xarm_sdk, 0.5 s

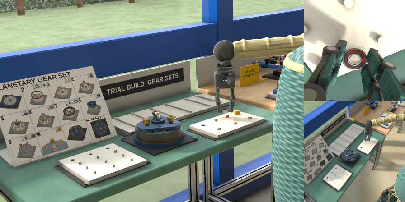R 613 -467 67, 0 0 -100, 85 53 0, 37. Camera -224 1076 615, 59 -75 -28, -79 -61 -6
arm.set_servo_cartesian([612.7, -466.9, 66.7, -180.0, 0.0, 121.9])
arm.set_gripper_position(281)

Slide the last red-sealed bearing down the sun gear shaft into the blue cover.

arm.set_servo_cartesian([648.3, -374.7, 108.9, -179.8, 0.3, 141.1])
arm.set_gripper_position(203)
